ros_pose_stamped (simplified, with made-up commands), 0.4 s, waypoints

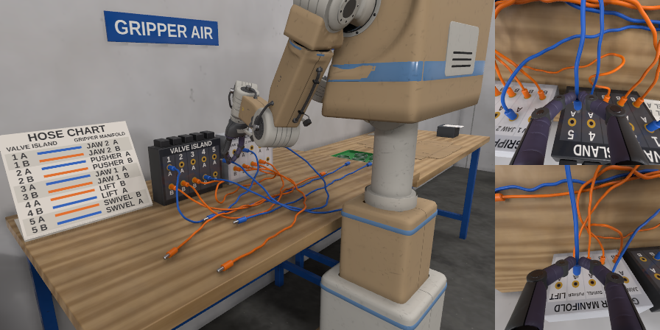R 473 -113 152, 37 5 -93, 7 99 8, 3, tips 0 -10 146, 0 9 147. L 492 121 134, 36 -3 -93, -10 99 -7, 2, tips 0 9 147, 0 -9 148. Base. Camera -352 835 416, 70 -66 -27, -69 -73 -3
right_pose: {position: {x: 0.4733, y: -0.1134, z: 0.1521}, orientation: {x: 0.042, y: 0.981, z: 0.034, w: 0.186}}
right_gripper: {position: 0.0027}
right_thumb: {thumb_x: 0.0000, thumb_y: -0.0104, thumb_z: 0.1459}
right_index: {index_x: 0.0000, index_y: 0.0089, index_z: 0.1468}
left_pose: {position: {x: 0.4923, y: 0.1208, z: 0.1342}, orientation: {x: -0.054, y: 0.981, z: -0.027, w: 0.183}}
left_gripper: {position: 0.0017}
left_thumb: {thumb_x: 0.0000, thumb_y: 0.0089, thumb_z: 0.1469}
left_index: {index_x: 0.0000, index_y: -0.0093, index_z: 0.1476}
base: {forward: 0.0000, left: 0.0000, turn_left: 0.000}

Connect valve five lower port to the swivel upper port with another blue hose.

right_pose: {position: {x: 0.5226, y: -0.0766, z: 0.1390}, orientation: {x: 0.004, y: 0.982, z: 0.054, w: 0.178}}
right_gripper: {position: 0.0000}
right_thumb: {thumb_x: 0.0000, thumb_y: -0.0040, thumb_z: 0.1433}
right_index: {index_x: 0.0000, index_y: -0.0003, index_z: 0.1432}
left_pose: {position: {x: 0.5255, y: 0.1121, z: 0.0783}, orientation: {x: -0.016, y: 0.982, z: -0.049, w: 0.179}}
left_gripper: {position: 0.0000}
left_thumb: {thumb_x: 0.0000, thumb_y: 0.0005, thumb_z: 0.1433}
left_index: {index_x: 0.0000, index_y: 0.0022, index_z: 0.1430}
base: {forward: 0.0000, left: -0.0002, turn_left: 0.000}
